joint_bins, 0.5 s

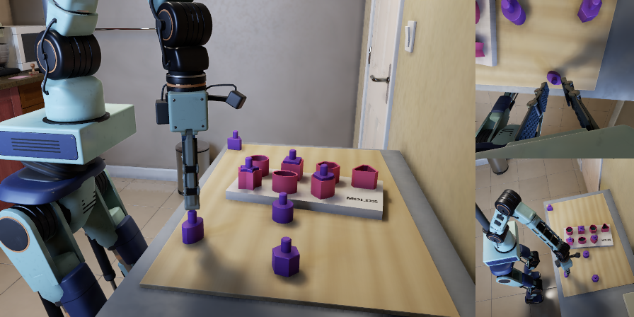R joints 23 23 -11 119 7 39 -58, 380 -225 960, 0 0 -100, 34 -94 0, 32. Torso joints 400. Base. Camera 592 -857 1251, -19 93 -33, 98 20 -1

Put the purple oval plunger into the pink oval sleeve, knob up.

129 131 129 128 129 124 127 60 128 128 128 128
